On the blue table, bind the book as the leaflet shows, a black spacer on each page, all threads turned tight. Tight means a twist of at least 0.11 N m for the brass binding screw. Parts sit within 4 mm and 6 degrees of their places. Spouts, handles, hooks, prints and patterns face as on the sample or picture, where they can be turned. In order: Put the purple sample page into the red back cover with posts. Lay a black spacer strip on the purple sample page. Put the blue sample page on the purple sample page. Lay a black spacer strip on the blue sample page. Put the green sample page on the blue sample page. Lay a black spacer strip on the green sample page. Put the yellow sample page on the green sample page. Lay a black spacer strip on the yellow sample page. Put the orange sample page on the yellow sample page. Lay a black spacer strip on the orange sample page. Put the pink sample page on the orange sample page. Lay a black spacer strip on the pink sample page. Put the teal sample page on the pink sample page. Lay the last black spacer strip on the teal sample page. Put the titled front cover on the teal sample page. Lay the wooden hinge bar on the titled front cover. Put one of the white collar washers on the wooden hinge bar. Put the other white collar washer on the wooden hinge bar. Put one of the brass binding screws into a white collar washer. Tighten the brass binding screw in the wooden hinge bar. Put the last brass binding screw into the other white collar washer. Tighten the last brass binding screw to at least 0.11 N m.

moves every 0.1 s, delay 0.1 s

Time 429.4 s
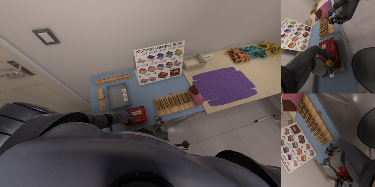C562 R528652284463497593538591518016t515532625i524562625m507563626r491540566l479539559e608612222 L476665282500600498422499438034t515478625i524428626m506429625r490460566l478461559e379593263 E513563

L501499500501443501500
L501499499501443502500e554540437
L501499499501444501500
L501499499500452501500
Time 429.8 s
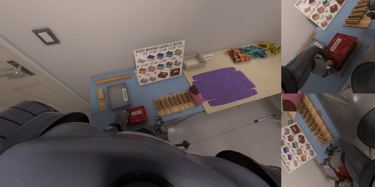C562 R528652284463497593538591518016t515532625i524562625m507563626r491540566l479539559e608612222 L476665282501600499493499400034t515478625i524428626m506429625r490460566l478461559e395609237 E513563

L501500499500463501500
L501499499500478501500e532511485
L501499499500491501500
hold
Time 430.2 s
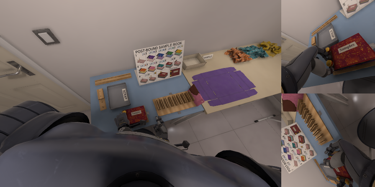C562 R528652284463497593537591518016t515532625i524562625m507563626r491540566l479539559e607612222 L475664282501600500546500411034t515478625i524428626m506429625r490460566l478461559e414617223 E513563

hold
Lt500497500i500503500m500501501
L501500500t500494500i500506500m500510501
Lt500494500i500506500m500507500
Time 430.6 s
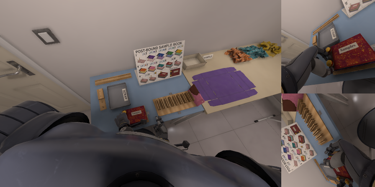C562 R528652284463497593537591518016t515532625i524562625m507563626r491540566l479539559e608612222 L476664282500600500548500412033t515477625i524429626m506429625r490460566l478461559e415617223 E513563

Lt500494500i500506500m500507499
Lt500495500i500506500m500502499
Lt500497499i500502499m500503499r500500499
Lt500493497i499502498m500505498r500500497l501499498
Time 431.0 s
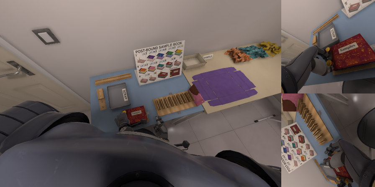C562 R528652284463497593537591518016t515532625i524562625m507563626r491540566l479539559e608612222 L476664282500600500548500412020t515472625i524437626m507436626r490460566l478461559e415617223 E513563

Lt501492497
Lt501491498i499504499m500506498r500500497l501499497
L500500500500511500500r500500497
L500500500500528500500r500500497l501500498
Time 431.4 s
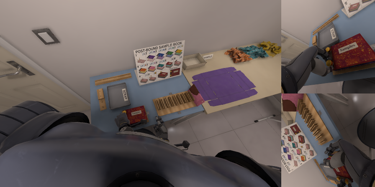C562 R528652284463497593537591518016t515532625i524562625m507563626r491540566l479539559e608612222 L476664282500600500548500412019t515471624i523437625m507437625r490460563l479460557e415617223 E513563

L500500501500542500500t500491498r500500497l500500498e447480536
L500500501500550499500m499506498l500500498
L500500501500555499500t500490497r500499497l500500498
L500500500500556499500t500489497i500504499l500499498
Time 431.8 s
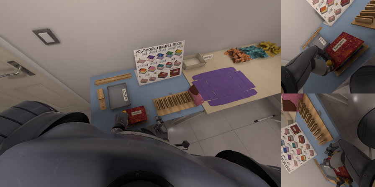C562 R528652284463497593538591518016t515532625i524562625m507563626r491540566l479539559e608612222 L476665282500600500494500400019t516471624i523437625m506438625r490460560l479460554e396610236 E513563

L500500500500556500500t499488497i500505499m500506498r500499498l500499498e462460565
L500499500500556500500r500499498
L500500500499552499500l500499499
L500500500499547499500r500499499l500499499
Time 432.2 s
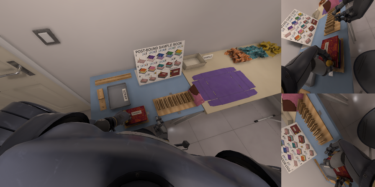C562 R528652284463497593537591518016t515532625i524562625m507563626r491540566l479539559e608612222 L476665282499600501422500437018t516470624i524437625m506438626r490459557l478459552e379594262 E513563

L500500500499544499500
L500500500500542500500
L500500501500541500500r500499499
L500500501499542500500
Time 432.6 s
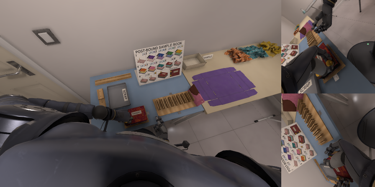C562 R528652284463497593537591518016t515532625i524562625m507563626r491540566l479539559e608612222 L476665282500600500400500499018t515470624i524437625m506437626r490458556l478458551e379584282 E513563

L500500501499544500500
L501500500500546500500
L501500500500550500500
L501500500499554500500
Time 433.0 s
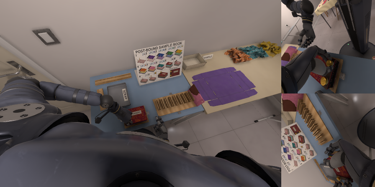C562 R528652284463497593538591518016t515532625i524562625m507563626r491540566l479539559e608612222 L476665282500600501419500558018t515470624i524437625m506437626r490457556l478458551e387580300 E513563

L501499500499556501500
L501499499500557501500
L501500499500557500500e555506532
L501499499500557500500
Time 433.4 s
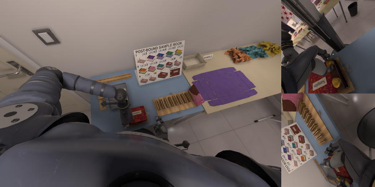C562 R528652284463497593538591518016t515532625i524562625m507563626r491540566l479539559e608612222 L476665282501600500486500599018t515470624i524437625m506437626r490457556l478458551e405584314 E513563

L501499500500557501500
L501500500501557501500
L501500500501556500500
L501499500501556500500e554498510
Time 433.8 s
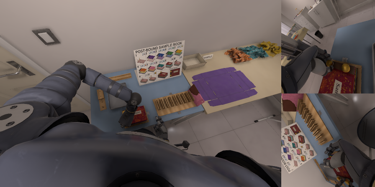C562 R528652284463497593537591518016t515532625i524562625m507563626r491540566l479539559e608612222 L476665282501600500564500577018t515470624i524438625m506438626r490457556l478458551e428585324 E513563

L500499500501556501500
L500500500501555501500e545500502
L501499500500545500500e528505497
L501499500500533500500
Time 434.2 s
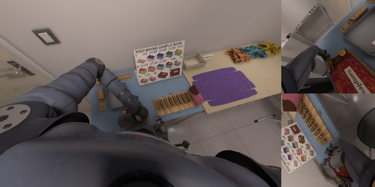C562 R528652284463497593537591518016t515532625i524562625m507563626r491540566l479539559e608612222 L475665282500600500600500504018t515470625i524438625m506438626r490457556l478458551e449585327 E513563

L500500500500518500500
hold
hold
L500499500500500500500t499491497i499503499m500505498
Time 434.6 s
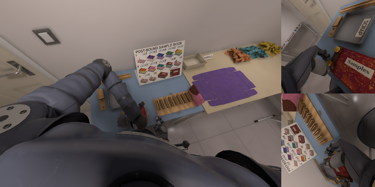C562 R528652284463497593537591518016t515532625i524562625m507563626r491540566l479539559e608612222 L476665282500600500596500473018t515470625i524438625m506438626r490457556l478458551e454585326 E513563

Lt499497499i500501499m500502499
Lt500501500i500499500m500499500
Lt500502500i500498500m500498500
Lt500503500i500497500m500497500
Lt500504500i500496500m500496500
Lt500505500i500494500m500493500r500502503l500500502
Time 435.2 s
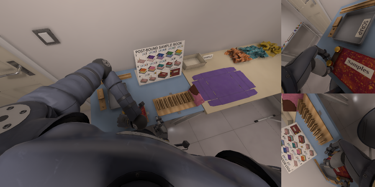C562 R528652284463497593537591518016t515532625i524562625m507563626r491540566l479539559e608612222 L476664282500600500596500473024t515474624i524434625m506434626r490457556l478458551e454585327 E513563

Lr500502506l501502505
Lm500497499r500501505l500501503
Lr500500503l501502505
L500500499500498500500r500500502
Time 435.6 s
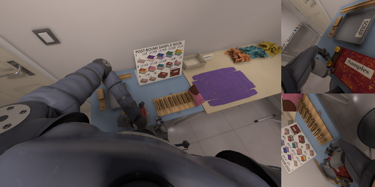C562 R528652284463497593537591518016t515532625i524562625m507563626r491540566l479539559e608612222 L476664282500600500596500473034t515478624i524429625m506429625r490459561l478460555e454585327 E513563

L500501499500485500500r500500502l501501504
L500501500500470500500r500500502
L499501501500457500500r500500502
L499500501500448500500r500500502
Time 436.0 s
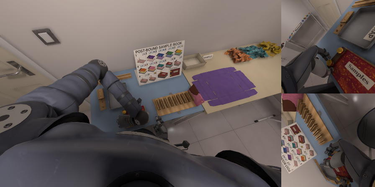C562 R528652284463497593537591518016t515532625i524562625m507563626r491540566l479539559e608612222 L476665282500600500600500503034t515478624i524429625m506428625r490459564l479461559e449586326 E513563

L500500500500445500500
L500500500500445500500r500500501
L500500500500445500500
L500500500500445499500
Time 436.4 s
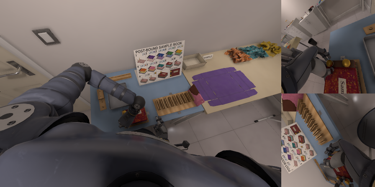C562 R528652284463497593537591518016t515532625i524562625m507563626r491540566l479539559e608612222 L476665282500600500566500575034t515478624i524429625m506428625r490459565l479461560e430588323 E513563

L499500500500444499500
L499500500500444499500
L500500499500445499500
L500500499500445499500e453489470
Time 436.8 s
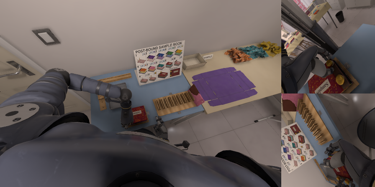C562 R528652284462497593537591518016t515532625i524562625m507563626r491540566l479539559e608612222 L476665282500600500488500599034t515478624i524429625m506428625r490459566l479461560e408587314 E513563

L500500499500445499500
L500500500500445499500
L500499499500450499500
L500499498500456499500
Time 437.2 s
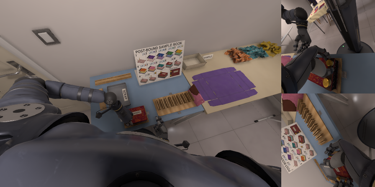C562 R528652284462497593537591518016t515532625i524562625m507563626r491540566l479539559e608612222 L475665283499600499420500560034t515478624i524429625m506428625r490459566l479461560e389583300 E513563

L501499498501459500500
L501500499501459500500
L502500498501459499500
L502500498501459499500
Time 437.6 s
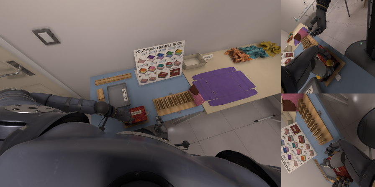C562 R528652284463497593537591518016t515532625i524562625m507563626r491540566l479539559e608612222 L475665282500600499400500502034t515478624i524429625m506428625r490459566l479461560e380583285 E513563

L501499499501457500500
L501499500501455500500
L502499500501450500500
L502499500501446500500
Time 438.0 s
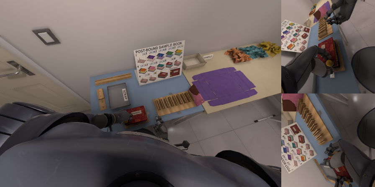C562 R528652284463497593538591518016t515532625i524562625m507563626r491540566l479539559e608612222 L476665282500600499419500441034t515478624i524429625m506428625r490459566l479461560e378591266 E513563

L501499500501444501500e535540433
L501499499501443501500
L501499499501443501500e559537437
L501500499500445501500
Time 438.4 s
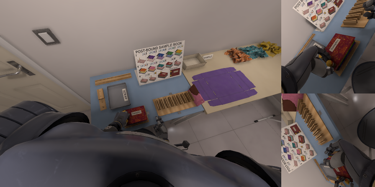C562 R528652284463497593538591518016t515532625i524562625m507563626r491540566l479539559e608612222 L476665282501600499489500401034t515478624i524429625m506428625r490459566l479461560e391607238 E513563

L501499500500455501500
L501499499500467501500
L501499499500482501500
hold
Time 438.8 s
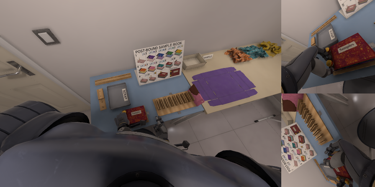C562 R528652284463497593537591518016t515532625i524562625m507563626r491540566l479539559e607612222 L475665282501600500546500411034t515478624i524429625m506428625r490459566l479461560e414616220 E513563

hold
Lt500495500i500504500m500504500
Lt500489500i500510500m500511500
Lt500495499i499502500m500501500
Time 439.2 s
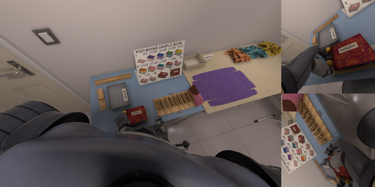C562 R528652284463497593538591518016t515532625i524562625m507563626r491540566l479539559e608612222 L476664282500600500548500412029t515475625i524431625m506431625r490459566l479461560e417617219 E513563

Lt500498500i499502500m500502500
Lt500499500i500501500m500501500
Lt500494499i500504499m500505499r500500499l500500499
Lt501490497i499506498m500506498r500500497l500500497
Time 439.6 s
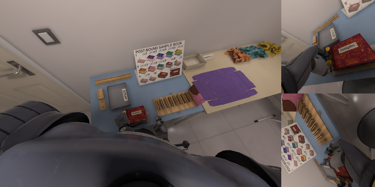C562 R528652284463497593537591518016t515532625i524562625m507563626r491540566l479539559e608612222 L476664282500600500548500412020t515470624i524436625m506436625r490459565l479461559e417617219 E513563

Lt501489497l501500497
L500500500500502500500i499505499r500500497
L500500501500516500500r500500497l501499497e477495514
L500500501500532500500
L499500501500545500500r500500497l500500498
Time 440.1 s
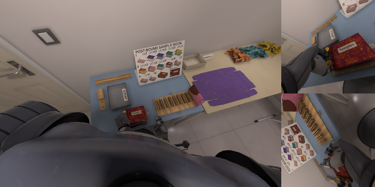C562 R528652284463497593537591518016t515532625i524562625m507563626r491540566l479539559e607612222 L476665282500600500539500408018t515470624i523437625m506436625r490459561l479461556e413616222 E513563

L500500501500552499500r499500497l500500498e438472552
L500500500500555499500
L500500500500556500500
L501500500500556500500r500499498l500499499
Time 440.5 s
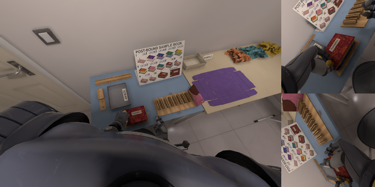C562 R528652284463497593538591518016t515532625i524562625m507563626r491540566l479539559e608612222 L476665282500600500468500405018t516470624i523437625m506437625r490460558l479460553e389605242 E513563

L501500500499556499500
L500500500499551499500
L500500500499546499500t500490497r500498499l500499499
L500500500499543499500
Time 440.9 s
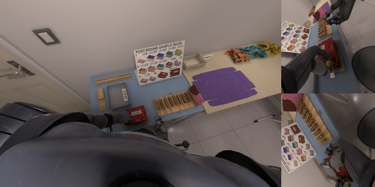C562 R528652284463497593538591518016t515532625i524562625m507563626r491540566l479539559e608612222 L476665282500600500410500457018t516470624i523437625m506437625r490459557l479459552e378590267 E513563

L500500500500542499500
L500500500500541500500
L501500500500543500500
L501500500499544500500
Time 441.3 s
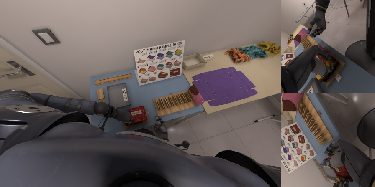C562 R528652284463497593538591518016t515532625i524562625m507563626r491540566l479539559e608612222 L476665282500600501402500518018t515470624i523436625m506436625r490457556l478458551e381583287 E513563

L500500500499546500500
L501500500500551500500
L501500499500555500500
L501500499499557501500e547508538
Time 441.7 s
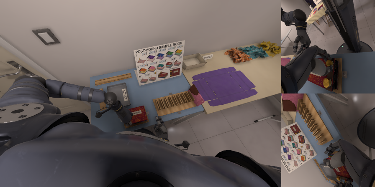C562 R528652284463497593538591518016t515532625i524562625m507563626r491540566l479539559e608612222 L476665282501600501435500576018t516470624i523436625m506436625r490457556l478458551e391583303 E513563

L501500499500557501500
L500499499500557501500
L500499499500556500500
L500500499500556500500e555502522
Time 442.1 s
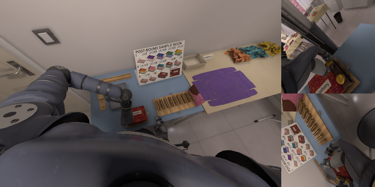C562 R528652284463497593537591518016t515532625i524562625m507563626r491540566l479539559e608612222 L476665282501600500513500599018t516470624i523437625m506437625r490457556l478458551e412586317 E513563

L501500500501556500500t499490498
L501499500501556501500
L501499499500556501500
L500500499500556500500
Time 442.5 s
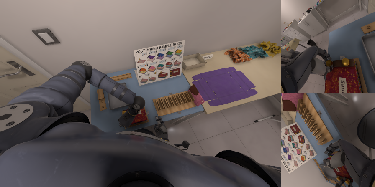C562 R528652284463497593537591518016t515532625i524562625m507563626r491540566l479539559e608612222 L476665282501600500582500557018t515470624i523437625m506436625r490457556l478458551e434586325 E513563

L500500500500552500500
L500500500501541500500
L500499500501528500500
L500499500500514500500
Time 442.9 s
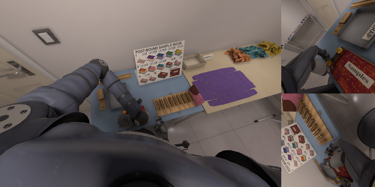C562 R528652284463497593537591518016t515532625i524562625m507563626r491540566l479539559e608612222 L476665282500600500599500486018t515470624i523437625m506436625r490457556l478458551e452585327 E513563

hold
hold
L500500500500500500500
hold
Lt500493498i500503499m500503499
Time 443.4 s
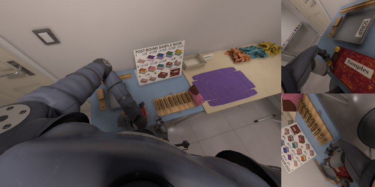C562 R528652284463497593537591518016t515532625i524562625m507563626r491540566l479539559e608612222 L476665282500600500596500473018t515470624i523437625m506436625r490457556l478458551e455585327 E513563

Lt500498500i500501500m500501500
Lt500501500i500499500m500499500
Lt500502500i500497500m500497500
Lt500503500i500496500m500496500
Lt500506500i500495500m500495500r500500501l500500501
Li500496500m500496500r500500503l500502504
Li500497500m500497500r500501504l500501503
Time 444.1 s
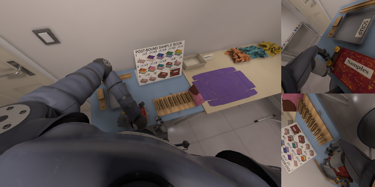C562 R528652284463497593537591518016t515532625i524562625m507563626r491540566l479539559e608612222 L476665282500600500596500473029t515475625i524431625m506431625r490457557l478458552e455585327 E513563

Lr500502506l501502505
Lr500502505l500500503
L500500499500495500500r500500503l500500503
L500500500500481500500r500500502l500500502
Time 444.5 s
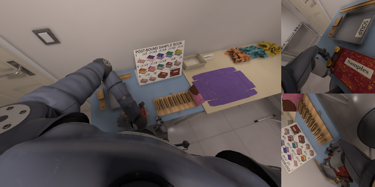C562 R528652284463497593537591518016t515532625i524562625m507563626r491540566l479539559e608612222 L476665282500600500597500474034t515477625i524429625m506429625r490459563l478460557e455585327 E513563

L499501500500465500500r500500502
L499501500500453500500
L499500500500447500500r500501501l501500501
L500500500499445500500
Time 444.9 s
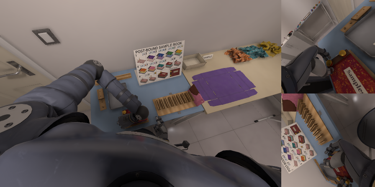C562 R528652284463497593537591518016t515532625i524562625m507563626r491540566l479539559e608612222 L476665282500600500592500539034t515477625i524429625m506429625r490460565l478461559e440587325 E513563

L500500500499445500500r500500501e451499491
L500500500500445500500
L500500500500445499500
L499500500500445499500
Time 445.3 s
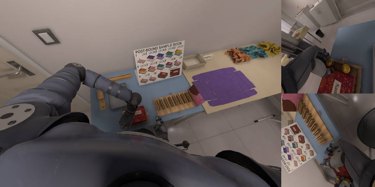C562 R528653284463497593537591518016t515532625i524562625m507563626r491540566l479539559e608612222 L476665282499600500543500590034t515477625i524429625m506429625r490460566l479460559e424587322 E513563

L499500500500445499500
L500500499500444500500e450491472
L500500499500444500500
L500500500501445499500
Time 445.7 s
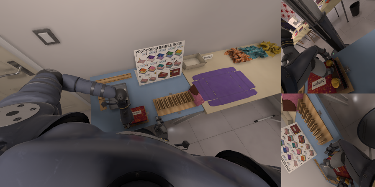C562 R528653284462497593538591518016t515532625i524562625m507563626r491540566l479539559e608612222 L476665282499600499462500593034t515477625i524429625m506429625r490460566l479460559e402585311 E513563

L500500499501447499500
L500499498500452499500
L501499498500457499500
L501499499501459499500
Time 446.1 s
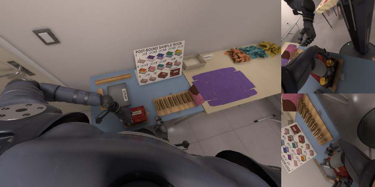C562 R528652284462497593538591518016t515532625i524562625m507563626r491540566l479539559e608612222 L475665283499600499409500542034t515477625i524429625m506429625r490460566l479460559e386582297 E513563

L501500498501459499500
L501500498500459500500
L501500498500458500500
L502499499501456500500
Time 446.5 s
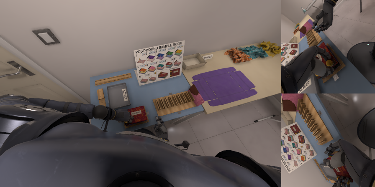C562 R528653284462497593537591518016t515532625i524562625m507563626r491540566l479539559e608612222 L475665282500600498402499482034t515477625i524429625m506429625r490460566l479460559e379585280 E513563

L502499500502453500500
L501499500502449500500e514533444
L501499500501445500500
L502499500501444501500
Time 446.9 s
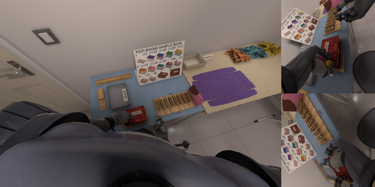C562 R528652284462497593537591518016t515532625i524562625m507563626r491540566l479539559e608612222 L476665282501600499437500422034t515477625i524429625m506429625r490460566l479460559e380595258 E513563

L501499500500444501500e550540436
L501499499500443501500
L501499499500447501500e563530450
L501499499500458501500
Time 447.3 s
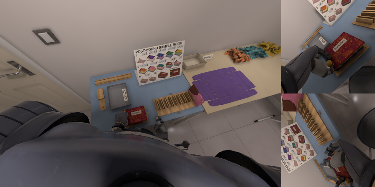C562 R528652284463497593538591518016t515532625i524562625m507563626r491540566l479539559e608612222 L476665282501600499515499401034t515477625i524429625m506429625r490460566l479460559e399611232 E513563

L501499500500472501500
L501500499500487501500
L501500500500496501500
hold
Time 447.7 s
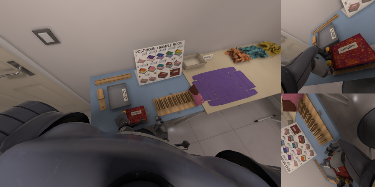C562 R528652284463497593537591518016t515532625i524562625m507563626r491540566l479539559e608612222 L475665282500600500548500412034t515477625i524429625m506429625r490460566l479460559e415617222 E513563

hold
Lt500494500i500507500m500506500
Li500510500m500510500
Lt500494500i500505500m500505500
Lt500495500i500504500m500505500
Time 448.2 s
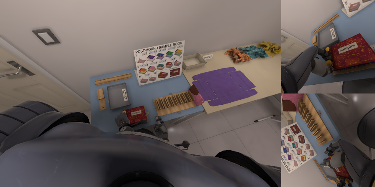C562 R528652284463497593537591518016t515532625i524562625m507563626r491540566l479539559e608612222 L476665282500600500548500412024t515473625i524435626m506434625r490460566l479460559e416617222 E513563

Lt500499500i500501500m500501500
Lt501495498i499504499m500503499r500500499
Lt501490497i499505498m500505498r500500497l500500497
Lt501488496i499506498m500506497
L500500500500506500500t501489497r500500497
